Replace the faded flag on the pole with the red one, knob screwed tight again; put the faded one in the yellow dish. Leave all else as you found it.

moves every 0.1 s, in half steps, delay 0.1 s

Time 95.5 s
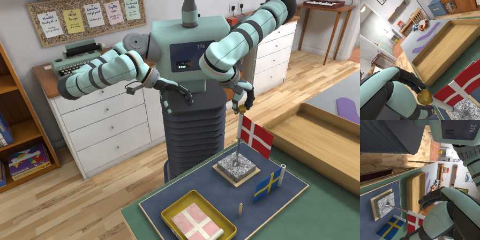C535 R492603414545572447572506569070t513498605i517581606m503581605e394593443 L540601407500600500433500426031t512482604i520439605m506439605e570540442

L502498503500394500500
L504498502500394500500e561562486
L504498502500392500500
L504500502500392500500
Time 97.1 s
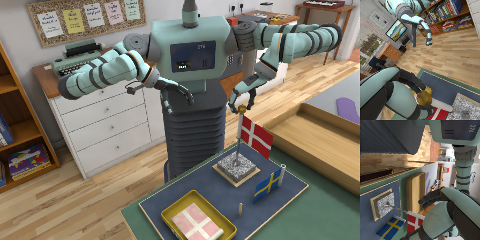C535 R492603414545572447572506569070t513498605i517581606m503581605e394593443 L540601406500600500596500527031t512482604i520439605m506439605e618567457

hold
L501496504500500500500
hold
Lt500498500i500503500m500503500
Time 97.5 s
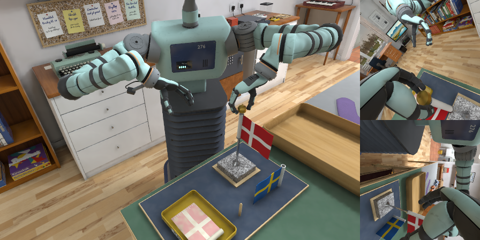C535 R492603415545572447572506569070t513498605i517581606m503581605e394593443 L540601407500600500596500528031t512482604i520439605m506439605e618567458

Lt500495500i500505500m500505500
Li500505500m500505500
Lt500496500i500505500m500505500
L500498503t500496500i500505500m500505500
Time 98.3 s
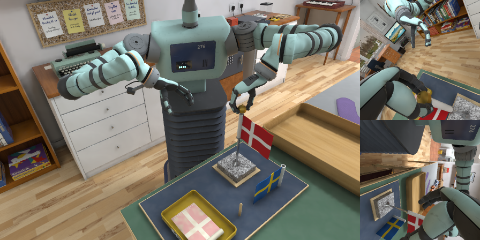C535 R492603415545572447572506569070t513498605i517581606m503581605e394593443 L540601407500600500598500520020t513478604i520446605m506445605e617567457

L501498502500566500500t501488497m499506497
L501498502500594500500i499506498m500506498
L498498501500606500500t500488497i499507498m500507498
L498498501499610498500t500487496m500508497
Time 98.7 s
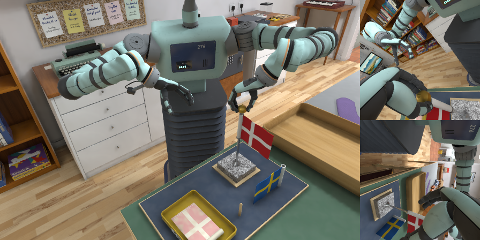C535 R492603414545572447572506569070t513498605i517581606m503581605e394593443 L540602406500600501591500459018t513477604i520446605m505445605e607566448

L500498503499610498500t500485496i499508498m500509497
L500498503500610500500
L500498503500610500500m500508497
L498498504497610500500t500484495
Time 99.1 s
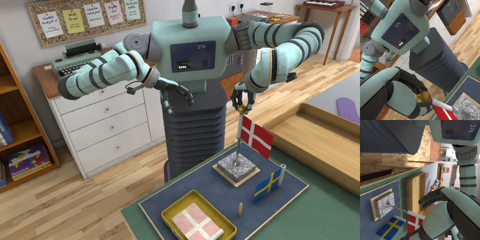C535 R492603414545572447572506569070t513498605i517581606m503581605e394593443 L540602406499600501531501405018t513477604i520447605m505446605e589557440

L498498504497610500500
L500498503499610498500
L500498503498610497500
L500498503498610497500
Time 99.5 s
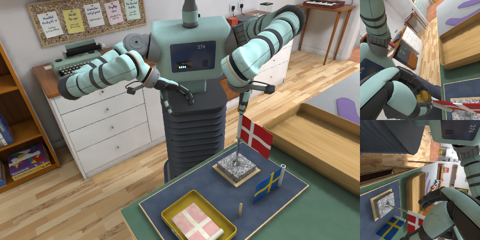C535 R492603415545572447572506569070t513498605i517581606m503581605e394593443 L540601406499600500452500412018t513477604i520447605m506446605e573544441

L501498502499612498500
L502498503499612498500
L502498503499612498500
L502498503500612500500
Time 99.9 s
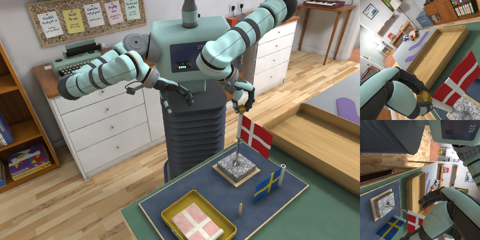C535 R492603414545572447572506569070t513498605i517581606m503581605e394593443 L540602406500600500403500476017t513477604i520447605m506446605e571535445

L501498504498610501500
L501496504498610501500e561488523
L502496503498612501500
L502498503500612503500
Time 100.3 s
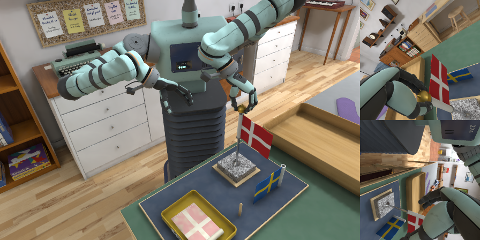C535 R492603414545572447572506569070t513498605i517581606m503581605e394594443 L540602406501600500417500556017t513477604i520447605m506446605e583531451

L501496504501610502500
L501496504498610501500
L501498504500612503500
L502496506500608503500
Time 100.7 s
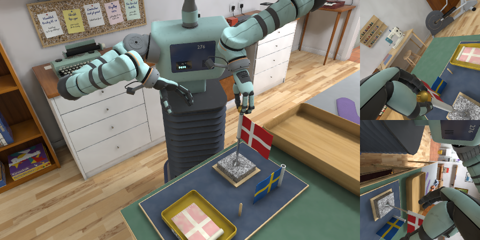C535 R492603415545572447572506569070t513498605i517581606m503581605e394594443 L540602406501600501485499599017t513476604i520447605m506446605e602535458

L502496506498594501500
L502496503498574501500
L501496502498544504500
hold
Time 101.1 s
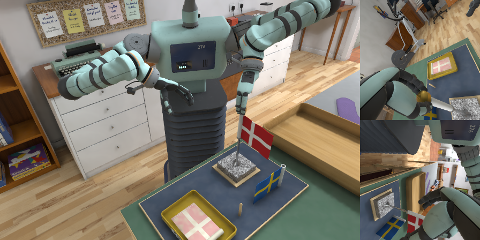C535 R492603415545572447572506569070t513498605i517581606m503581605e394594443 L540602406501600500538500593017t513476604i520447605m506446605e612541464

L500496503
hold
Lt499485495
L502496503500500500500t499489497i499506498m500506498
Lt500496499i500502499m500502499
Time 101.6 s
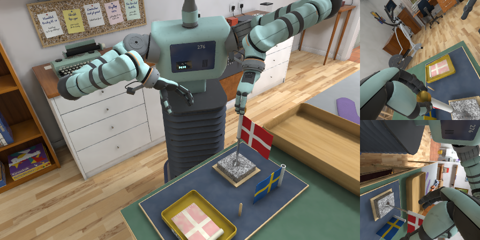C535 R492603414545572447572506569070t513498605i517581606m503581605e394594443 L540602406500600500539500592018t513476604i520447605m506446605e613541464

Lt500501500i500499500m500499500
L500498503500496500500t500501500i500499500m500499500
L500498503500490500500t500502500i500498500m500498500
L502498503500476500500t500502500i500498500m500498500
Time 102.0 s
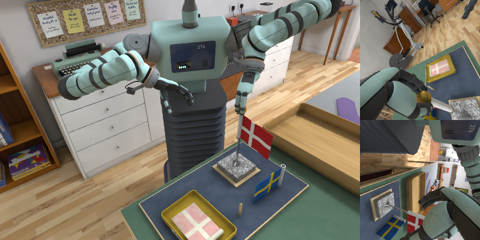C535 R492603415545572447572506569070t513498605i517581606m503581605e394593443 L540602406500600500536500593022t513479604i520445605m506443606e612541463

L502498503500458500500t500505500i500493500m500495500
L500498503500430500500t500504500i499493500
L498498501500404500500t500502500i499495500
L498496501499392498500i500499500e408460457
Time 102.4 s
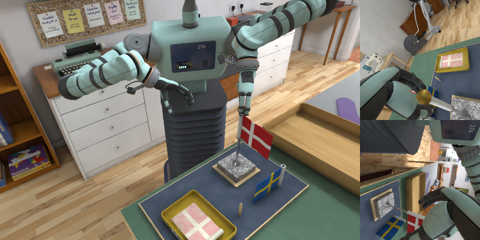C535 R492603415545572447572506569070t513498605i517581606m503581605e394593443 L540602407499600501486499599031t513482604i520438606m506439606e603536458

L498496501499390498500
L500496503499390498500
L500498503502390499500
L500498503502390499500
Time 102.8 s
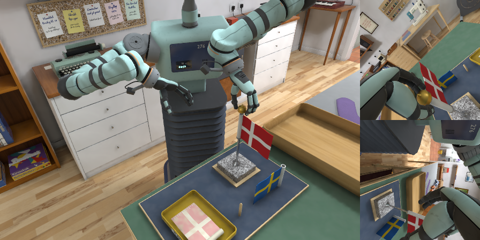C535 R492603415545572447572506569070t513498605i517581606m503581605e394593443 L540602406499600500417499556031t513482604i520438605m506439606e583531451

L502498503499390498500
L502496503499390498500
L502498503500392500500
L502498503500392500500
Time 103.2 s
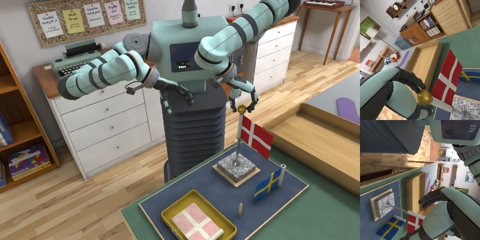C535 R492603414545572447572506569070t513498605i517581606m503581605e394593443 L540602406500600500403500476031t513482604i520438605m506439606e571535445

L502498503500392500500
L501498502500392500500e504548475
L502498503500392500500
L502500503500392500500
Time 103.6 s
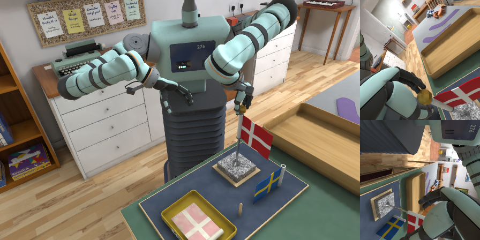C535 R492603414545572447572506569070t513498605i517581606m503581605e394593443 L539602406500600500453500412031t513482604i520438605m506439606e572544441

L504498502500392500500
L505498504500392500500
L503498505498392501500
L502498503498392501500
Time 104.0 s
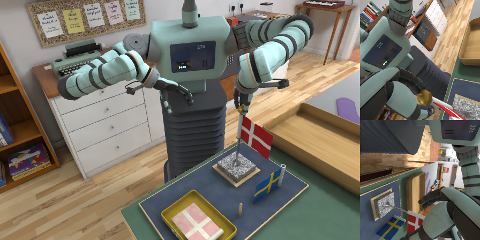C535 R492603414545572447572506569070t513498605i517581606m503581605e394593443 L540602406501600500532500405031t513482604i520438605m506439606e589557440

L502498503498390501500
L501498504498390501500
L500496503498392501500
L500496503500406503500
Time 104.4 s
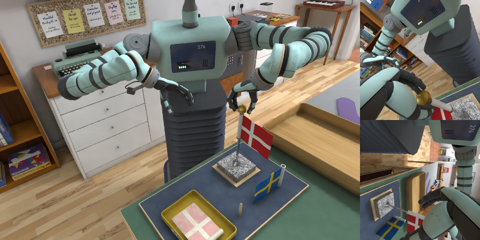C535 R492603415545572447572506569070t513498605i517581606m503581605e394593443 L540602406501600501592499460031t513482604i520439605m506439606e607567448

L498496504498428504500
L497496502498460501500
L498496501
hold
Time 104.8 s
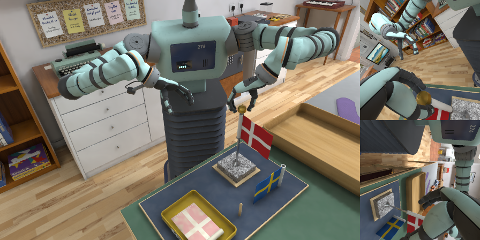C535 R492603415545572447572506569070t513498605i517581606m503581605e394593443 L540601407500600500600500493031t513482604i520439605m506439606e614568453

hold
hold
hold
Lt500495501i500506500m500506500
Lt500495501
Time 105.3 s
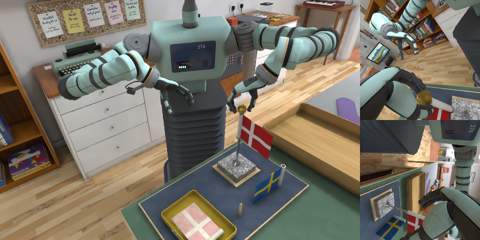C535 R492603415545572447572506569070t513498605i517581606m503581605e394593443 L540602406500600500600500493029t513481604i520439606m506439606e614568453

L500498503t500495500i500506500m500506500
Lt500494500i500506500m500506500
L500498503500502500500t500499499i500506499m500501499
L500498503500506500500t500497499i500502499m500502499
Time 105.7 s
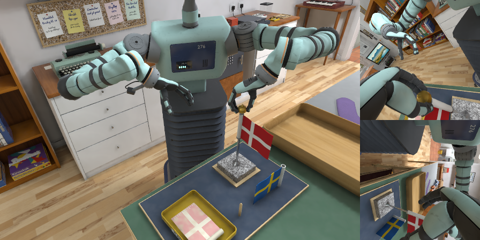C535 R492603415545572447572506569070t513498605i517581606m503581605e394593443 L540602406500600500600500492020t513478605i521446606m506445606e613568453

L501498502500518500500t501486496i499505498m499507497
L501498502500534500500t502475491i498509497m499512495
L501498502500562500500t502477492i498510497
L500496503499588498500t502477492i498510497m499512495
